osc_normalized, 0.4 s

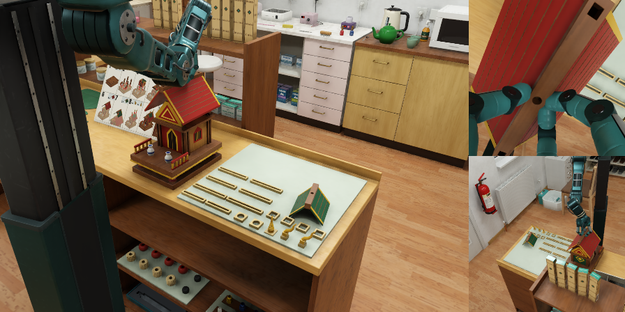R -26 556 1174, 0 -1 -100, 96 -29 1, 10, tips 0 -26 152, 6 3 151, -6 3 151. Base. Camera 541 -630 1627, -27 83 -50, 95 32 2

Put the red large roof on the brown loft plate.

[-0.001, 0.000, -0.026, 0.000, 0.000, 0.000, 0.88, 0.000, 0.000, 0.000, 0.000, 0.000, 0.000, 0.000, 0.000, 0.000, 0.000, 0.000, 0.000]
